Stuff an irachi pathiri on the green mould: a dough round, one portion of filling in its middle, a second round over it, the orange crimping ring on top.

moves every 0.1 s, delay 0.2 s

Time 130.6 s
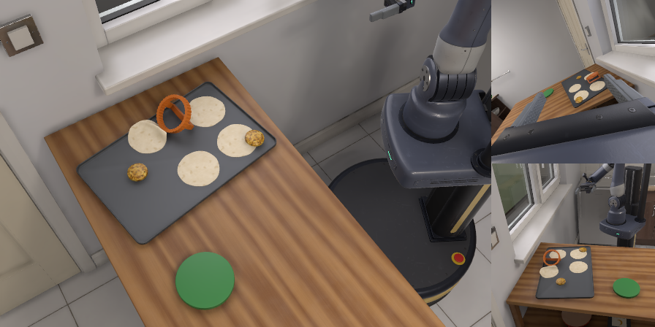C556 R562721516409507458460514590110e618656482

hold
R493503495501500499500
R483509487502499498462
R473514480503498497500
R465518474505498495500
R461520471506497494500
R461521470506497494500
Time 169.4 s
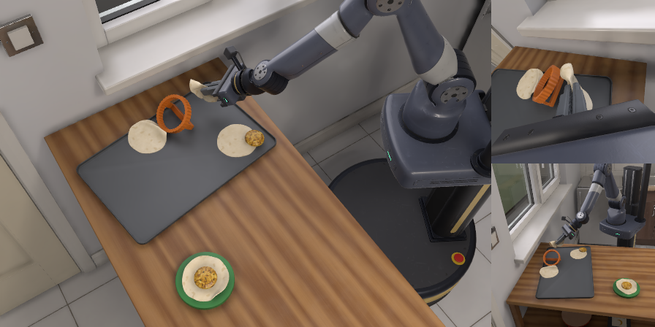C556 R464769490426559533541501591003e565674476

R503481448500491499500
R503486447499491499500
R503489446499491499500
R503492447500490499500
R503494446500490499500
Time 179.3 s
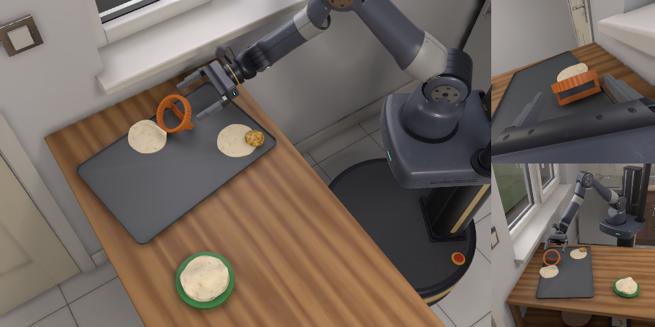C556 R452776486416526453451500587110e548693501

R485508490
R487506492
R488503493
R489503494
R491502495
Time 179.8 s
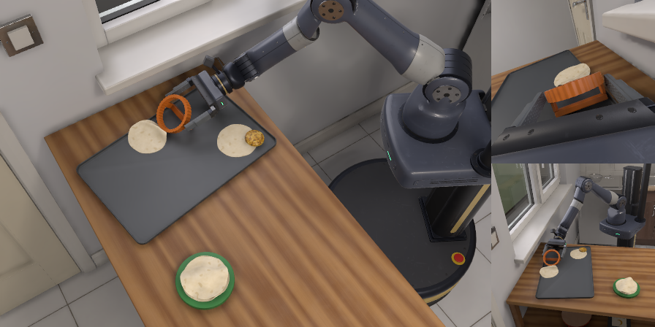C556 R444781481416526453451500587110e543699498

R495501496
hold
hold
hold
R501499501500500500497
hold
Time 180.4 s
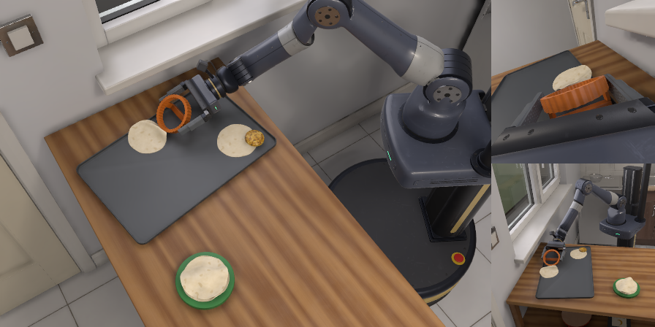C556 R440782479416526453451500587110e541702496

R501499500500500500497
hold
R501499500500500501497
hold
hold
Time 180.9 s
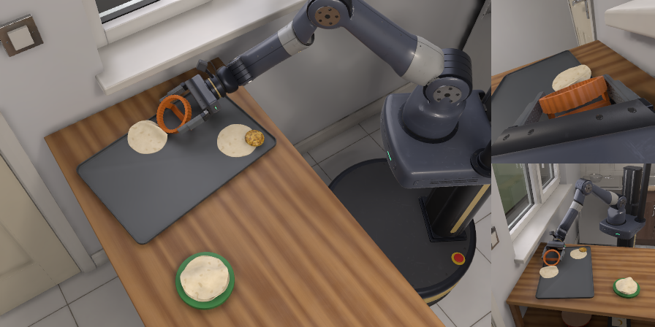C556 R440782479416526453451500587104e541702496

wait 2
R501488500502500500500
R502477499506498502500
R503473496519494508500
R504478494532489513500
R505484492538486515500
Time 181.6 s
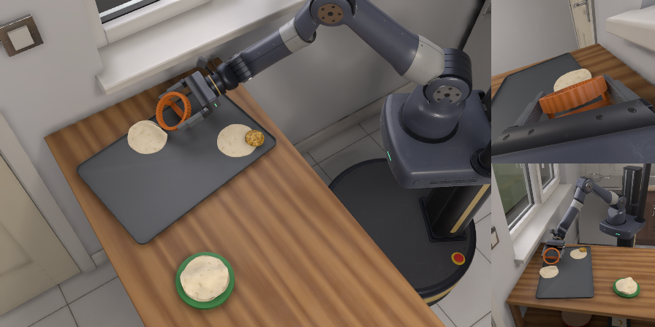C556 R441778479416526453450496587104e543698496

R505488492540485516500
R506491490540484516500
R507494490539483516500
R506497490538482515500
R506498490538481515500
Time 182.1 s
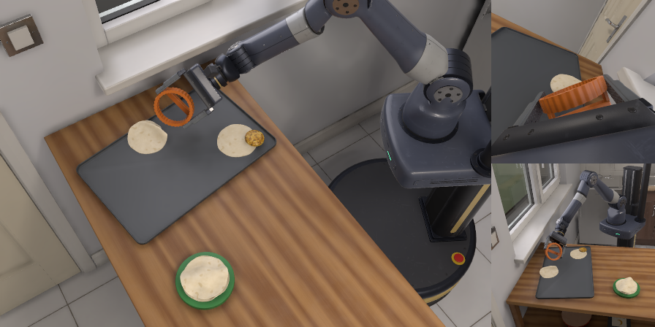C556 R443770474419536454444431546104e549689492

R507499490538480515500
R507501490538480515500
R506501490537479515500
R507503490536478514500
R508505490537476514500
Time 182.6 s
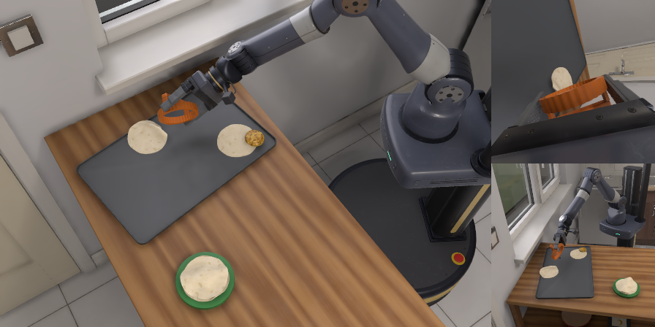C556 R446770468423546457467412466104e552685488

R507506489536476514500
R507508489536475514500
R507511490535474513500
R508515490534474513500
R507520489531475512500
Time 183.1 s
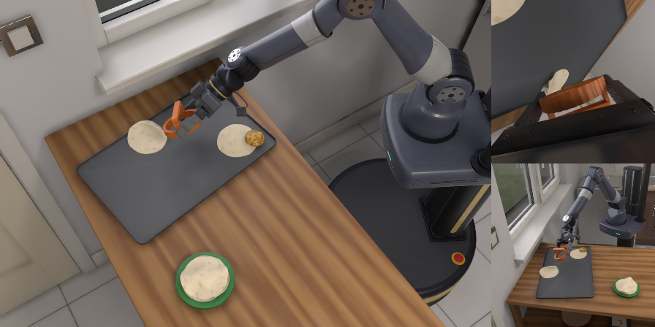C556 R449773462428555459515454412104e553684484

R506524492520485507500
R504525496507495502500
R504519499
R504513502
R503506502
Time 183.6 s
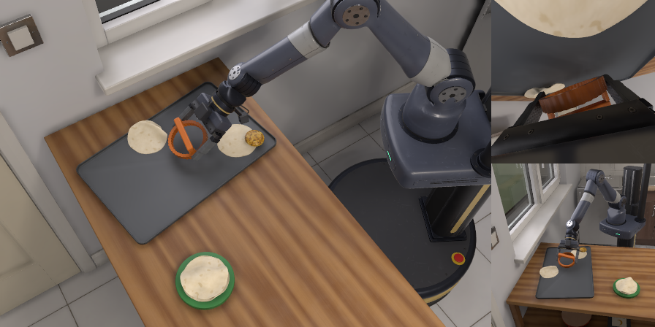C556 R452785458432562462549500413104e549688480

R502502501500500500500
hold
hold
R501499500500500500506
hold
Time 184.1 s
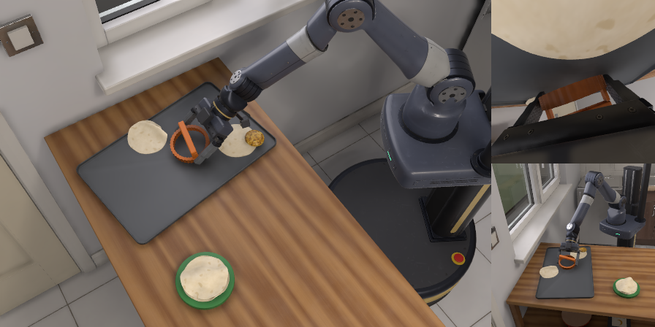C556 R453789458431562461549500413104e548690481

hold
R501499501
R501494501
R500486501
R500483500500503501500
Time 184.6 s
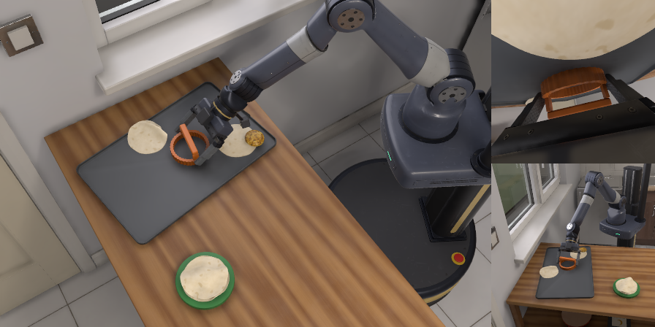C556 R453789458432562461549500413110e548690481

R499486500500508501500
R499492499500509500500
hold
hold
hold
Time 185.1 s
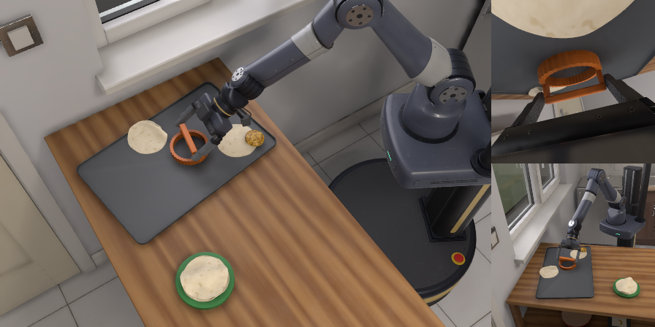C556 R452783458428561468541500409110e551686479

R501498501
hold
R501499500
R501501498
R501500498500500500484
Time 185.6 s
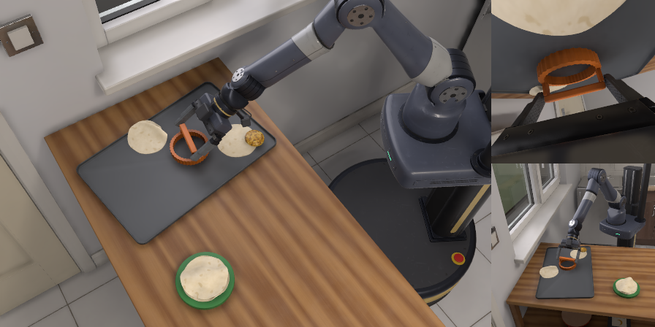C556 R452782458428561468540500408110e552685478

hold
hold
hold
hold
R500498501
R500493501500500500490
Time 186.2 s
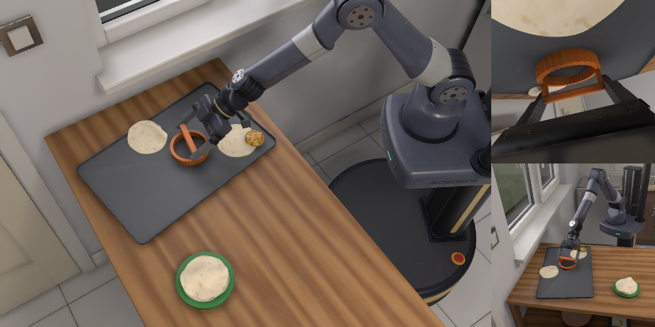C556 R452782457428562468540500408099e552686478

R501486501
R501482500
R501484500
R501488500
R501494501
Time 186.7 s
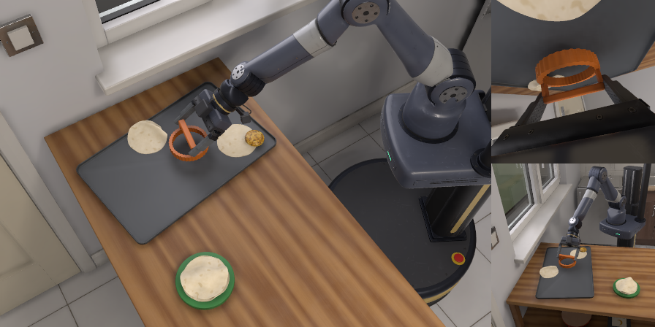C556 R452777457428562468540500408099e554683478

hold
hold
hold
R503493488500498500500
R505487474500495500500
R508486460501492500500
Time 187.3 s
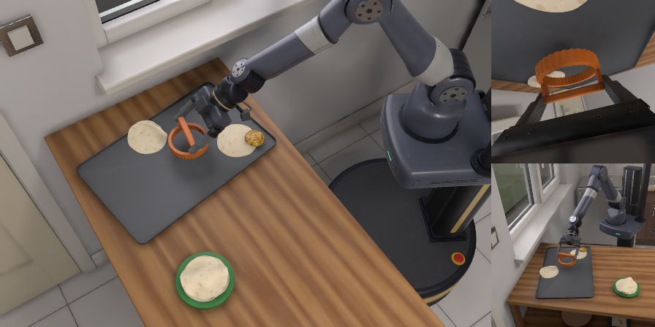C556 R452775457428562468540500408099e555682478

R509489453501490499500
R510490449500489499500
R510492448500489499500
R511492446500489500500
R511493447500489500500
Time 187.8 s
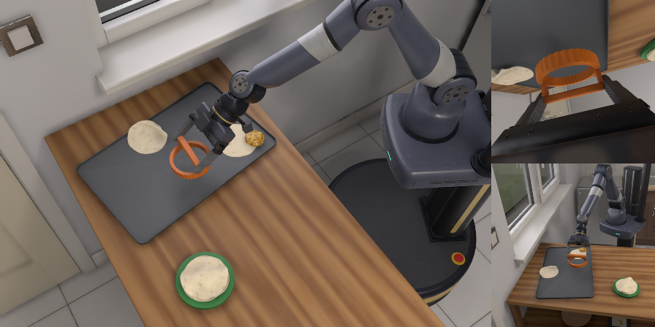C556 R456769435435563458554500416099e558680471

R511494448499489500500
R510495449499490500500
R510496447499489500500
R510496448499489501500
R511497448499489501500
